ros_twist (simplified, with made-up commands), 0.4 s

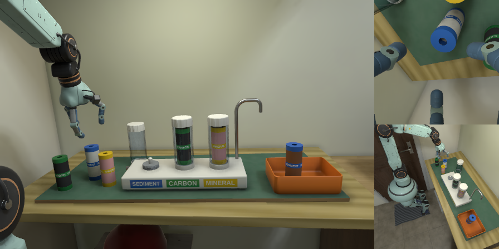R 428 -5 204, 36 -1 -93, -46 87 -18, 79, tips 0 -47 147, 41 23 146, -41 24 146. Base. Camera -383 -359 385, 97 4 -23, 2 -100 -6

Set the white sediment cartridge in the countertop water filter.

twist: {linear: {x: 0.000, y: 0.009, z: -0.047}, angular: {x: 0.00, y: -0.02, z: 0.01}}
gripper: {position: 0.079}
thumb: {thumb_x: 0.000, thumb_y: 0.000, thumb_z: 0.000}
index: {index_x: 0.000, index_y: 0.000, index_z: 0.000}
middle: {middle_x: 0.000, middle_y: 0.000, middle_z: 0.000}
cmd_vel: {linear: {x: 0.000, y: 0.000}, angular: {z: 0.000}}
